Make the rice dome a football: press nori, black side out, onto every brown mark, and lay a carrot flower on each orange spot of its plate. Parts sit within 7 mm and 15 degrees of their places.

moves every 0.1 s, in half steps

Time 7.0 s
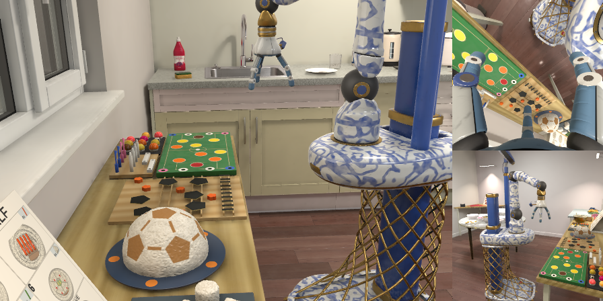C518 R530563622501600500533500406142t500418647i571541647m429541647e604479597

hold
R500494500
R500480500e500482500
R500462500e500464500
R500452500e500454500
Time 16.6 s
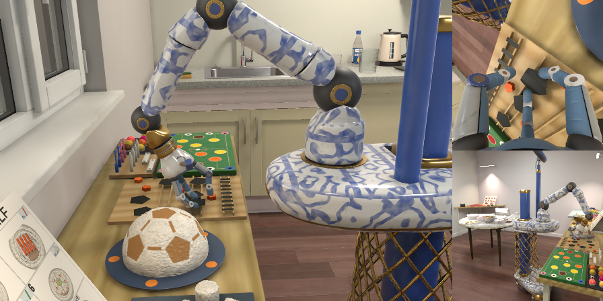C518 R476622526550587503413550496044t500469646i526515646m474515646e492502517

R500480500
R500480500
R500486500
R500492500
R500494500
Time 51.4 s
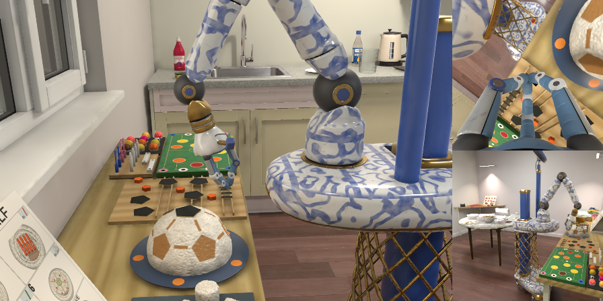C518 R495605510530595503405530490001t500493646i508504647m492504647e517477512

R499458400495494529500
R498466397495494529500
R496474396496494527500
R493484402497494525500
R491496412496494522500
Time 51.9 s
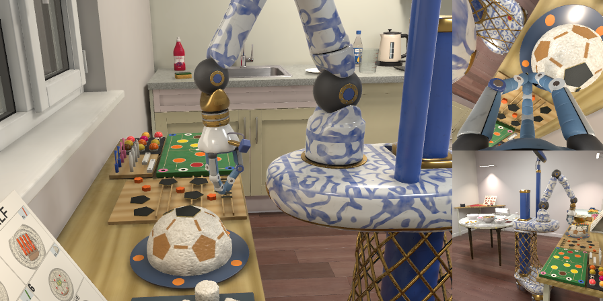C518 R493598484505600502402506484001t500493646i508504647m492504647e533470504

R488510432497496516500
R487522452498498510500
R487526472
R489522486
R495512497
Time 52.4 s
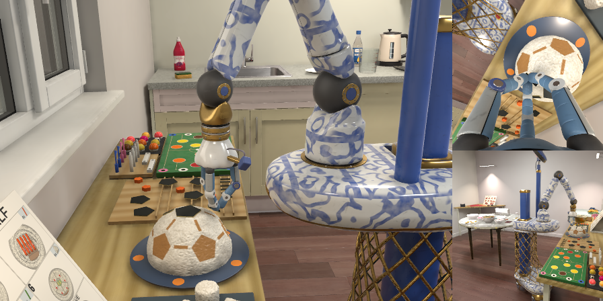C518 R490603475499600501402500482001t500493646i508504647m492504647e529473498

hold
hold
R500500500
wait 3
R496504498500498500500
R493508497
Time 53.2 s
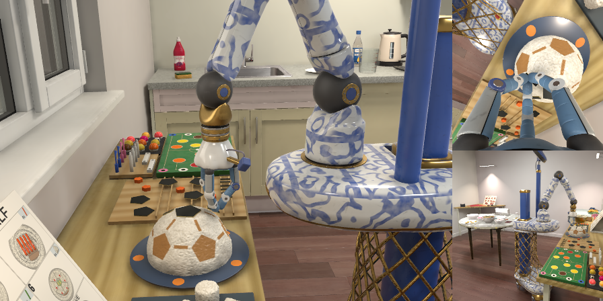C518 R490604475499600500402499482001t500493646i508504647m492504647e528473498

R492510498
R494508499
R496506500
R496506498
hold
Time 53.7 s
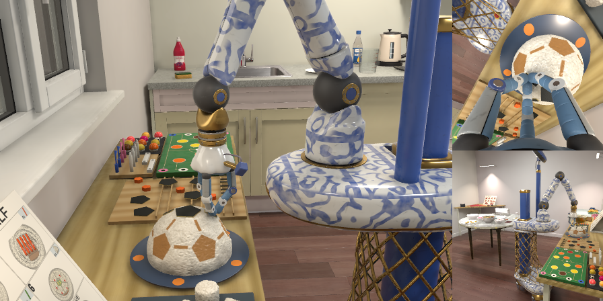C518 R488606474499600500402499481001t500493646i508504647m492504647e526475497

Ri497499498
R500502500
hold
hold
hold
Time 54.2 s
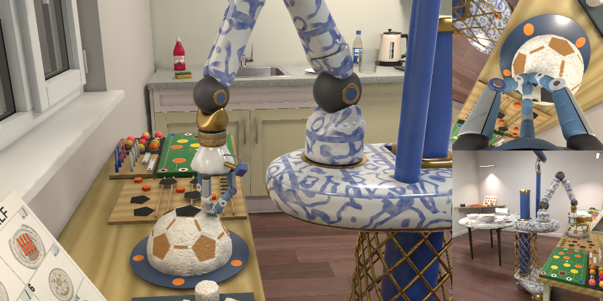C518 R488606474499600500402499481001t500493646i508504646m492504646e526475497

hold
R500498500
R502496501
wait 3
Rt500501500i498499499m502499499
Rt500497500i501501499m499501499
Rt500492500i505503500m495503500
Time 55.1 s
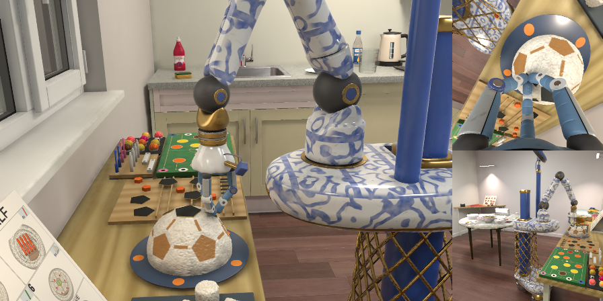C518 R488606474499600500402499481003t500491646i508505646m491505646e526474497

Rt500492500i506504500m494503500
Rm495503501
hold
R504494502t500499500
R506484505
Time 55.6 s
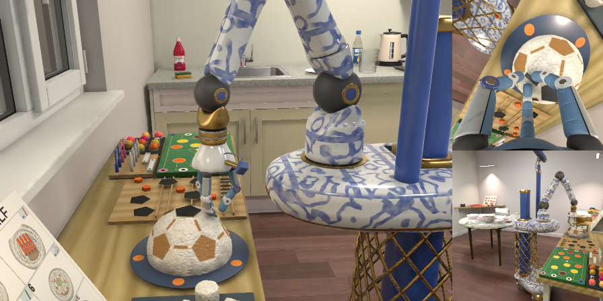C518 R488605474499600500402499481016t500484646i514508646m486508647e527474497

R511474519501500498500
R513470537500502496500
R515476562501502489500
R513488584500504480500
R510502600501506474500
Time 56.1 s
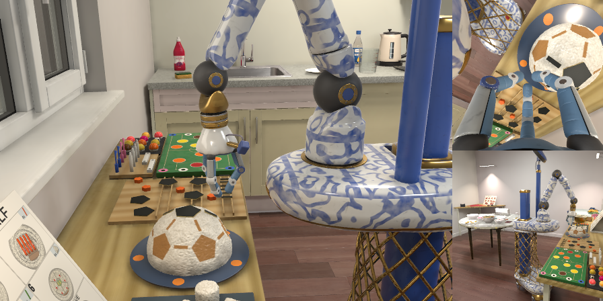C518 R492600489509600500402509484016t500484646i514509646m486508647e532471505

R506512609503508470500
R504520613505508471500
R502526612505508471500
R502534612505508471500
R501540609505506471500
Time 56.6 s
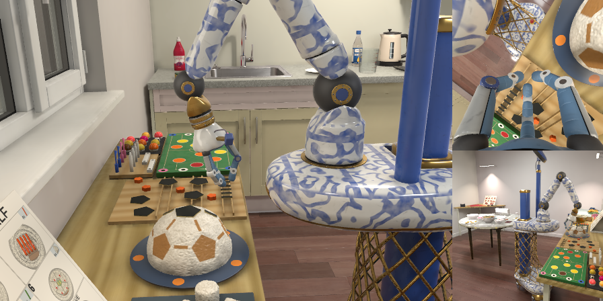C518 R494606518534594501406534491017t500484646i514509646m486508647e518477514

R501546605507506472500
R501550596507506472500
R501552578506504478500
R499554557504502486500
R501548536503502493500
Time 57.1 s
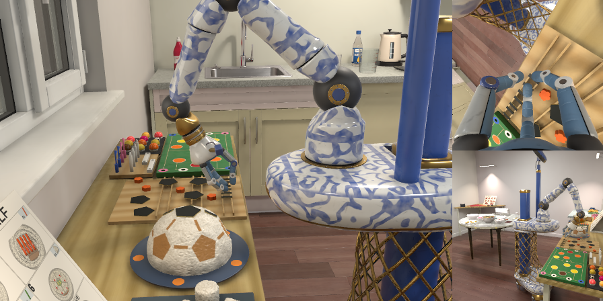C518 R495619538552585501415552496017t500484646i514509646m486508647e500492523

R500536518
R500522504
R500510500
hold
hold
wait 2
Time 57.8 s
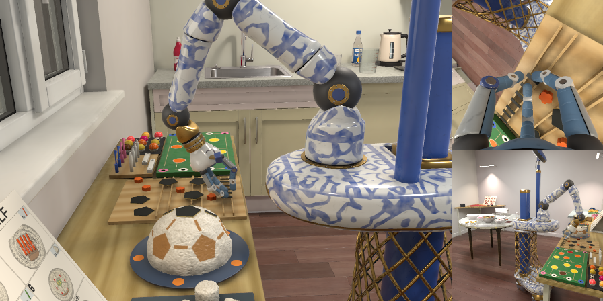C518 R495623539552585502415552497017t500484646i514509646m486508647e497496525

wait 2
R500506500500498500500t500505500i496497500m505497500
R500512500
R500510500t500505500i496497500m505497500
Rt500505500i496497500m505497499
Rt500505500i496498500m505497500
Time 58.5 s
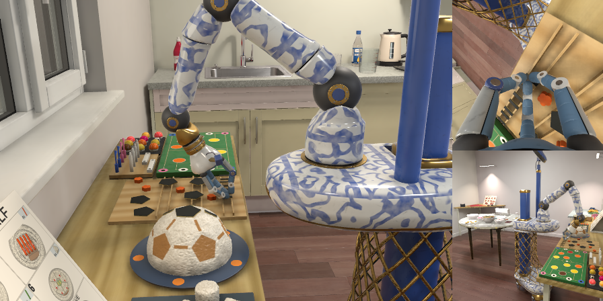C518 R495624539552585502415552496005t500490647i510505647m491505647e496498525

Rt500505500i495498500m505497500
Rt500504500i497499500m502499500
Rt500502498i496498497m504498497
Ri497498497
Rt500501498
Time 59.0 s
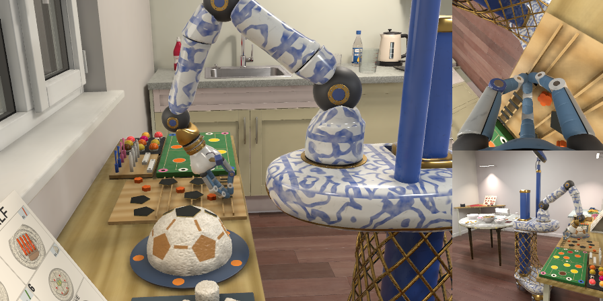C518 R495624539552585502415552496001t500492646i508504647m493504647e496498525

hold
hold
R499490497
R499476493502500501500
R499462479503504504500
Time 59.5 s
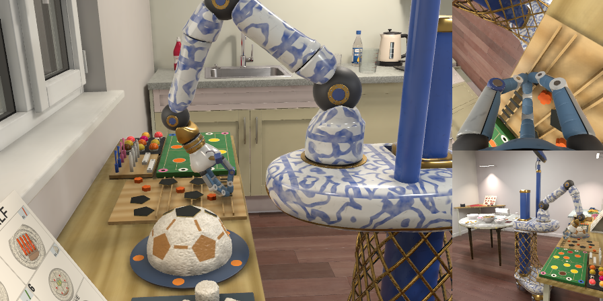C518 R495622539552585503415552496001t500492646i509504647m493504647e497496524

R497452465505508504500
R493446444510518511500
R491444425515528516500
R492446410517536519500
R490450404517540521500
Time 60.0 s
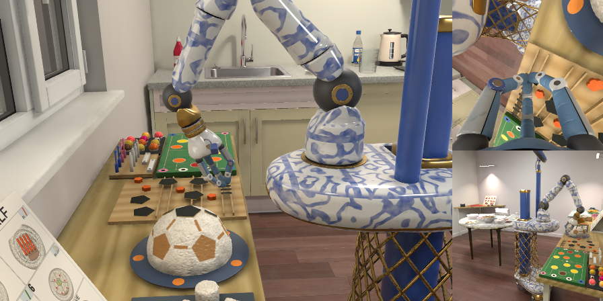C518 R493609523542591503410541518001t500492646i509504647m493504647e509483514

R488456399514542522500
R487460396512542521500
R488466395512542521500
R488470395509542522500
R489474393508544521500
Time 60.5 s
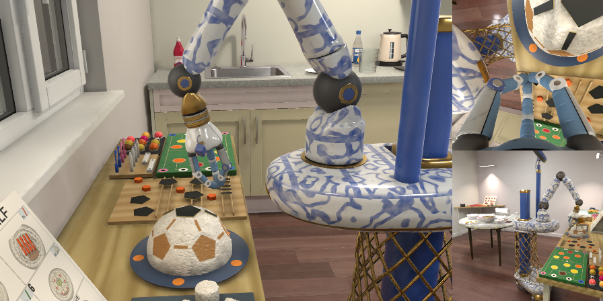C518 R489600496524597503418519554001t500492646i509504647m493504647e524475502

R487480392505544522500
R485486391505544522500
R484492393503544521500
R484500399501540521500
R485510411500534518500
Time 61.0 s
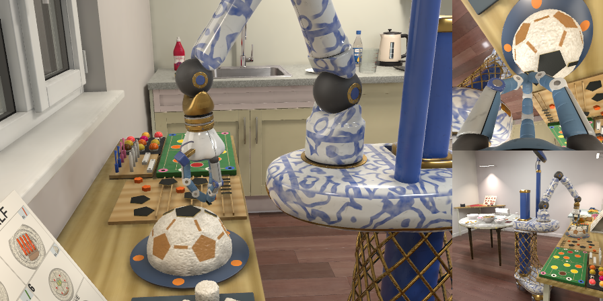C518 R485597469506600502442501582001t500492646i509504647m493504647e530474492

R486520431499524511500
R487528454499512506500
R489530477
R494526493499502502500
R497514501
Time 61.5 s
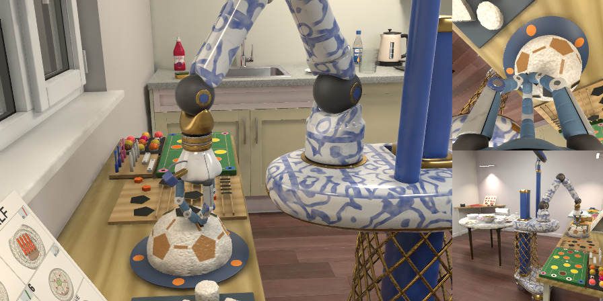C518 R482603458500600502452498587001t500492646i509504647m493504647e527478483

hold
hold
hold
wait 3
R498502504
R497506505499502502500
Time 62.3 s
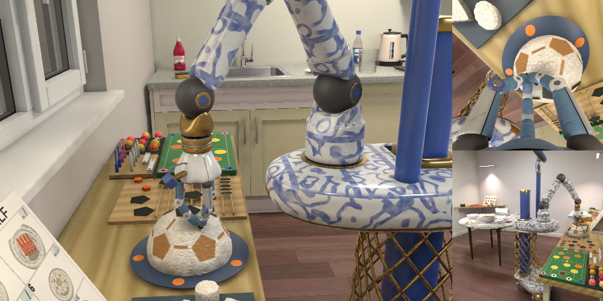C518 R481604458500600502452498588001t500492646i509504647m493504647e527479483

R497508507
R497508505
R498508504
R498506504
hold
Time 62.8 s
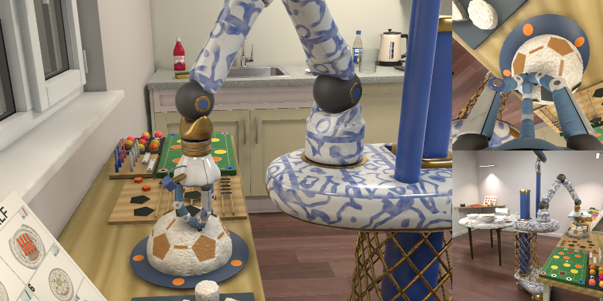C518 R481606459499600502453498588001t500492646i509503646m493503647e526479483

R499502502
hold
hold
hold
hold
